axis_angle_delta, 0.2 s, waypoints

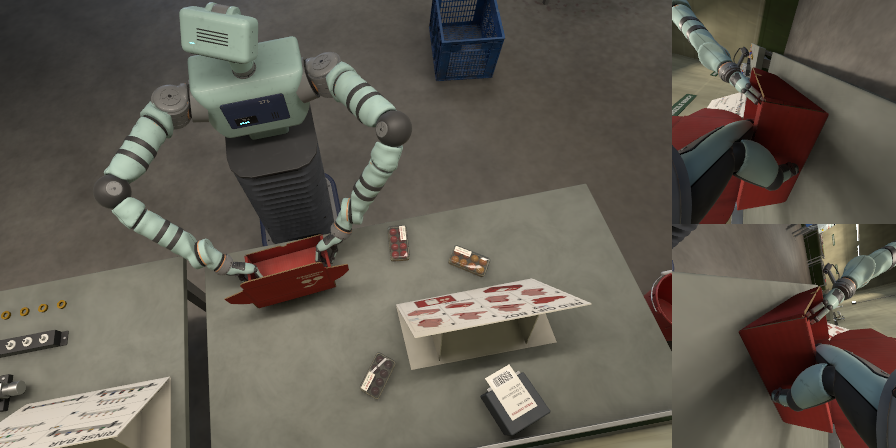R 540 -124 820, 47 4 -88, -5 100 2, 5, tips 10 34 104, 17 52 105, 3 52 105. L 512 125 822, 48 -1 -88, -11 99 -7, 4, tips 14 -34 103, 22 -49 104, 3 -51 104. Base. Camera 1011 179 2096, -44 -1 -90, 17 98 -9

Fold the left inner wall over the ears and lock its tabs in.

right position: 0.0 0.0 0.0; rotation: 0.81 -0.29 0.51 0.1; gripper: 0.0; thumb: 0.1 1.0 -0.3; index: 0.0 -0.3 -0.1; middle: 0.0 -0.4 -0.2
left position: 0.0 0.0 -0.9; rotation: 0.65 0.66 0.37 0.6; gripper: 0.0; thumb: 0.1 -1.8 -0.8; index: -0.5 0.9 -0.4; middle: 0.1 0.5 -0.2
base: 0.0 0.0 0.0
